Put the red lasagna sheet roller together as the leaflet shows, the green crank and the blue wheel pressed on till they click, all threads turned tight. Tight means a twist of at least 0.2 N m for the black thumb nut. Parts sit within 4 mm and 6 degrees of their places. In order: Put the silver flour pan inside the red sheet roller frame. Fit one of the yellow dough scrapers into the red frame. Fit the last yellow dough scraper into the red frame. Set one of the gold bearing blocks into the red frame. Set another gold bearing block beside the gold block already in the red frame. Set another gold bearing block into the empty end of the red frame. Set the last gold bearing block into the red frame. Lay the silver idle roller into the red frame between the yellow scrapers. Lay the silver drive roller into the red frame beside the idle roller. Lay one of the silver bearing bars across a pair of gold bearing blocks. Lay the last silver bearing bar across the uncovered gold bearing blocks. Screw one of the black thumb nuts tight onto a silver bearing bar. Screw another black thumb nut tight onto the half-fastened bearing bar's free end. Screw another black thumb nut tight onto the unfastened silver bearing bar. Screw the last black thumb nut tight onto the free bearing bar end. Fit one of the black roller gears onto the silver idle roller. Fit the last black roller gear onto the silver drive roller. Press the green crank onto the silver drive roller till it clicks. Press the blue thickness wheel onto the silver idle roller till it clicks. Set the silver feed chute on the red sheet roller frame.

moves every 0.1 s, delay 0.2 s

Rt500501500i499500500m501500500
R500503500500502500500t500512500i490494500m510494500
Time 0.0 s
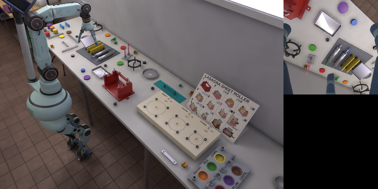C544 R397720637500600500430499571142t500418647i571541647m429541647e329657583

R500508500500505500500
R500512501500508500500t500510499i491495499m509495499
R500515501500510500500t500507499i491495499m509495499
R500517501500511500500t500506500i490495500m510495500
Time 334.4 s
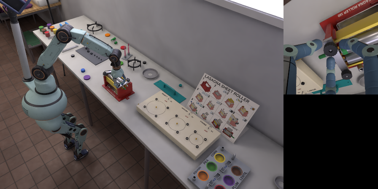C544 R454773567501600500520499598036t500474647i523513646m478513647e374678581

R500500500500449500500
R500500500500468500500
hold
hold
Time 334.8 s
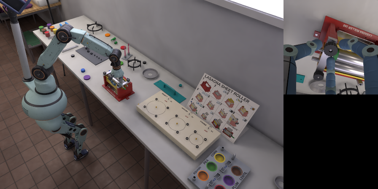C544 R454773567501600501444500583036t500474647i523513646m478513647e374678581

R500500500500500500500
hold
Rt500505500i496498500m504498500
hold
Rt500505500i496498500m504498500
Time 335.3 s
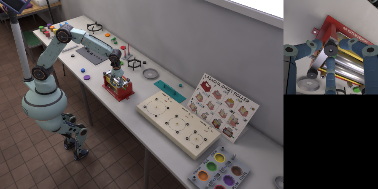C544 R454773567501600500436500577036t500474647i523513646m478513647e374678581

Rt500505500i496498500m504497500
Rt500505500i496498500m504497500
Rt500501500i496498500m504497500
Rt500503498i497498498m503498498
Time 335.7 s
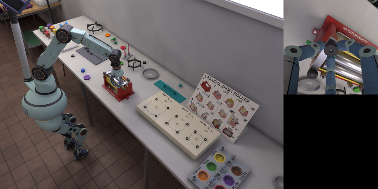C544 R454773567501600500436500577025t500480647i518510647m483510647e374678581

Rt500507497i492495496m508496496
Rt500512495i487493493m513493493
Rt500512495i487492493m514493493
R500500501500504500500i487492493
R500500501500523500500
R500501501500543500500
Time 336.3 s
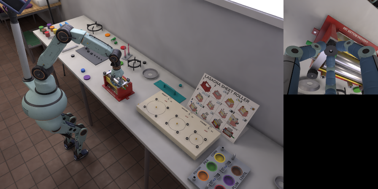C544 R454773567501600500436500577021t500482647i516510646m484509646e374678581

R500501501501552500500m512492493
R500500501501553500500
R500500501501554500500
R501501501501555500500i486494493m511491494
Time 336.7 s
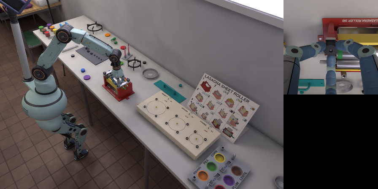C544 R454774567501600500494500600021t500481647i517508646m485509646e374678581

R501500501501554500500
R501500501500555500500
R501501501500555500500
R501500501501554499500
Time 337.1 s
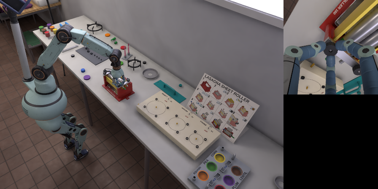C544 R454774567501600500569499572021t500481647i517508646m485509646e374678581

R501500500501554499500
R501501500501554500500
R501501500501554500500
R501500500501554499500
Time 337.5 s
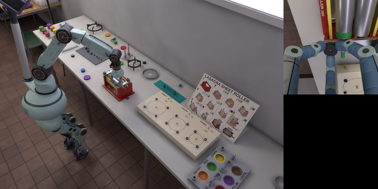C544 R454774566501600500600499499021t500481647i517509646m484508646e374678581

R501500500500554499500
R501501500500555499500
R501501500501555499500
R501500500501555499500
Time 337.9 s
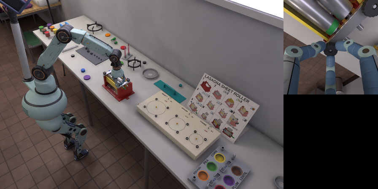C544 R454774566501600500567499426021t500481647i516509646m484508646e374678581

R501500500501554500500
R501501500500554500500
R501501500500555500500
R500500500500554499500
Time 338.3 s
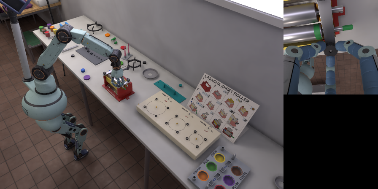C544 R454774567501600500491500400021t500481647i516509646m484509646e374678581

R500501499500554499500
R500501500500554500500
R500500500501554500500
R500501500501550499500
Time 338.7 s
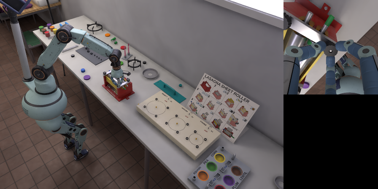C544 R454774567501600500421501439021t500482647i516509646m484509646e374678581

R500501500500532500500
hold
hold
hold
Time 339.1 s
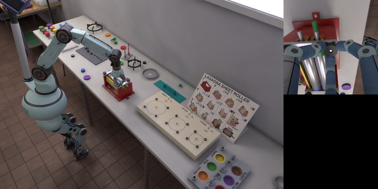C544 R454774567501600500400501493021t500482647i516509646m484509646e374678581

Rt500506498i494497498m506496497
Rt500501500i499500500m501500500
Rt500498500i502501500m498501500
Rt500496500i503502500m496502500
Rt500494500i505503500m494503500
Rt500494500i505503500
Rt500497500i502502500
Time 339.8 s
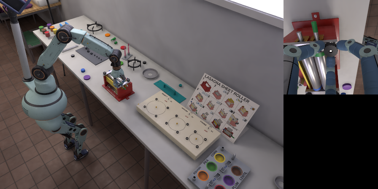C544 R454774567501600500400501493028t500478647i519511646m481511647e374678581

hold
R500500500500488500500
R500500500500466500500
R501500500499451500500
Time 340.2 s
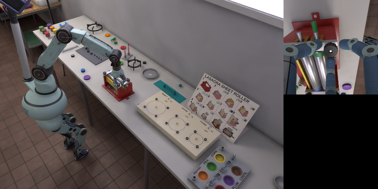C544 R454774567501600500400501490036t500474647i522513646m477513647e374679581

R501500500499446500500
R500500500500446500500
R500500500500446500500
R500500500500446500500
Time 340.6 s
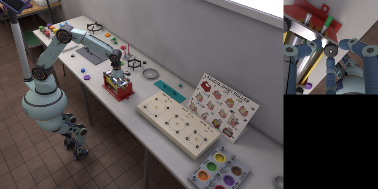C544 R454774567501600500432500427036t500474647i522513646m477513647e374679581

R500500500499445500500
R500500500499446500500
R500500500500447501500
R500500500500446501500
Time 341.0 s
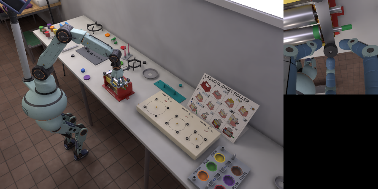C544 R454774567501600500507500400036t500474647i522513646m477513647e374678581

R500500500500446500500
R500500500499445500500
R500500500499446500500
R500500500500446500500
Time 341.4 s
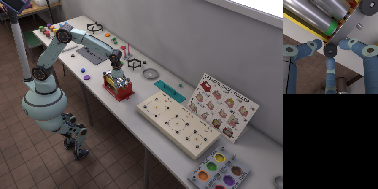C544 R454774567501600500577499437036t500474647i522513646m477513647e374678581

R500500500500446500500
R500500500499446500500
R500500500499445501500
R500500500499446501500
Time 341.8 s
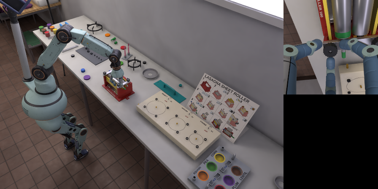C544 R454774567502600501599498514036t500474647i522513646m477513647e374678581

R500500500499446500500
R500500500500446500500
R500500500500446500500
R500500500499447500500
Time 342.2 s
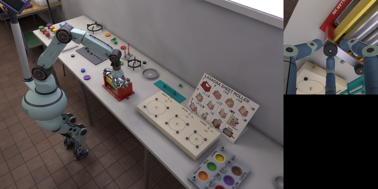C544 R454774567501600500557499582036t500474647i522513646m477513647e374678581

R500500500499446500500
R500500500499446500500
R500500500499446500500
R500500500500457501500
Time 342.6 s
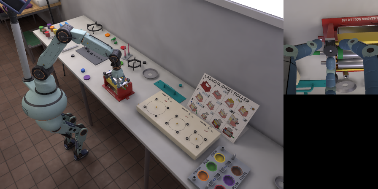C544 R454774567501600500480500598036t500474647i522513646m477513647e374678581

R500500500500479501500
hold
hold
Rt500506500i496497500m505498500
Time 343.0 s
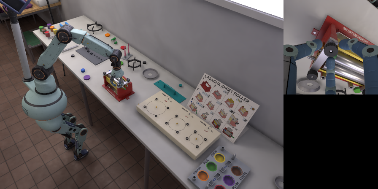C544 R454774567501600500436500577036t500474647i522513646m477513647e374679581

hold
Rt500506500i496497500m505497500
Rt500506500i496498500m505497500
Rt500501500i496498500m505497500
Rt500502499i499500500m501499499
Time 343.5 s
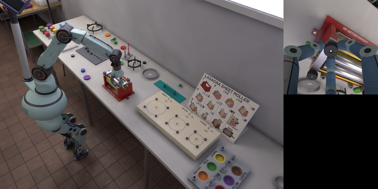C544 R454774567501600500436500577026t500479647i519511646m482511647e374679581

Rt500506497i494497497m506496497
Rt500511495i489494494m511494494
R500500500500504500500t500513494i486492492m514492492
R499499501500523499500
R499499501500543499500i487492493
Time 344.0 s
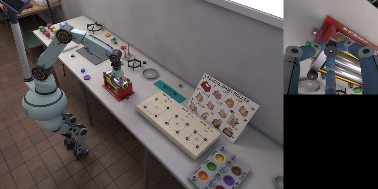C544 R454774567501600500437500578022t500481647i517510646m484509647e374679581

R499499501501552500500
R500499501501553500500
R500499501501554500500
R500499501501555500500
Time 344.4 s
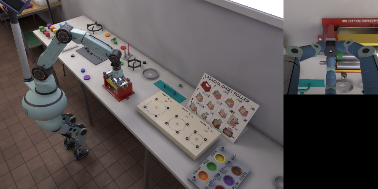C544 R454774567501600500495500600021t500482647i517509646m485509646e374678581

R500499501500555500500
R500499501500555500500
R500499501501555499500
R501499500501555499500
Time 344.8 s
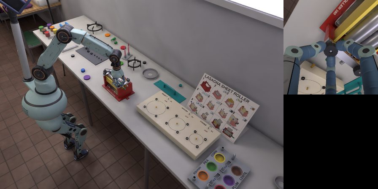C544 R454774567501600500569500572021t500482647i517509646m485509646e374679581

R501499500501554500500
R501499500501554500500i486494494m512491494
R501499500500554499500
R501499500500554499500
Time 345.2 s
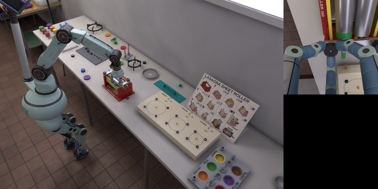C544 R454774566501600500600499498021t500482647i517509646m485509646e374679581

R501499500501555499500
R501499500501554500500
R501499499500554500500
R500499499500554499500
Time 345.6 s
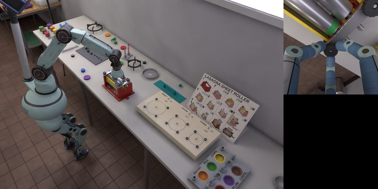C544 R454774566501600500566500425021t500482647i516509646m484509647e374678581

R500499499500554499500
R500499499501554500500
R500499499501554500500
R500499499500554499500
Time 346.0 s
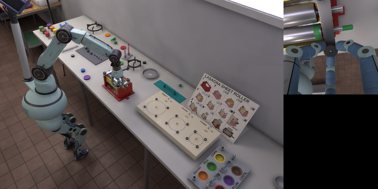C544 R454774567501600500491500400021t500481647i516509646m484509647e374678581

R499499500500555499500
R499499500500554500500
R499499500500555500500
R499499500500550500500
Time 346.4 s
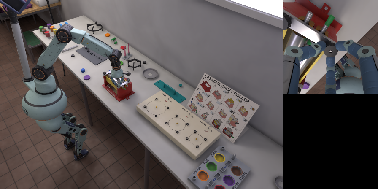C544 R453774567501600500421501439021t500481647i516509646m484509647e374678581

R499499500500531500500
hold
hold
hold
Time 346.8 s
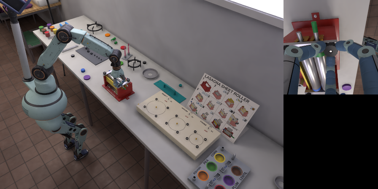C544 R454774567501600500400501493021t500481647i516509646m484509647e374678581

Rt500506498i493496497m507495497
Rt500501500i499500500m501500500
Rt500498500i502501500m498501500
Rt500496500i503502500m496502500
Rt500494499i505504499m494504499
Rt500495499i504503500
Rt500498499m497502500
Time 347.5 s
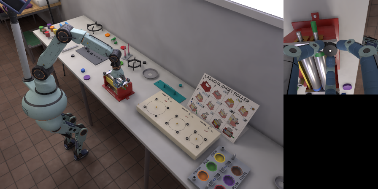C544 R453774567501600500400501493028t500477647i519510647m481510647e374678581

hold
R501500500500488500500
R501500500500466500500
R501501500500451500500
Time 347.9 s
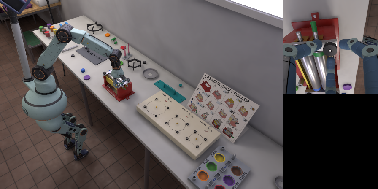C544 R453774567501600500400501491036t500474646i522513647m477513647e374678581

R500501500500446500500
R500500500500446500500
R500499500499446500500
R500500500499446500500
